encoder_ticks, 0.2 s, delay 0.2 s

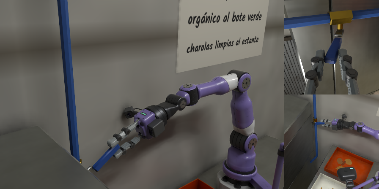R joints -18 10 91 -9 8 88, 473 193 341, 84 43 -32, -28 -14 -95, 22. Camera 543 747 653, -22 -92 -31, -97 23 1
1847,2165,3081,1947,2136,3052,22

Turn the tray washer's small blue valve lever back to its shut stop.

1858,2155,3283,1926,1834,3014,0
